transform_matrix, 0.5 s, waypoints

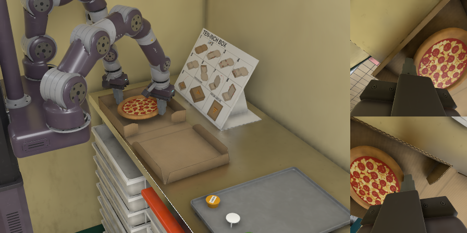R 479 75 930, 8 12 -99, 61 -79 -5, 0. L 355 230 932, 13 4 -99, 62 -79 5, 0. Base. Camera -142 -1357 1788, 37 79 -49, 90 -43 0
right matrix: 0.791 0.607 0.077 0.479 0.597 -0.793 0.122 0.075 0.135 -0.051 -0.989 0.930; gripper: 0.000
left matrix: 0.776 0.617 0.129 0.355 0.618 -0.785 0.040 0.230 0.126 0.048 -0.991 0.932; gripper: 0.000
base: 0.000 0.000 0.000

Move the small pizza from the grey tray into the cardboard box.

right matrix: 0.801 0.594 0.076 0.484 0.583 -0.803 0.123 0.068 0.134 -0.055 -0.989 0.908
left matrix: 0.791 0.596 0.138 0.348 0.598 -0.801 0.037 0.238 0.132 0.053 -0.990 0.910
base: 0.000 0.001 0.000
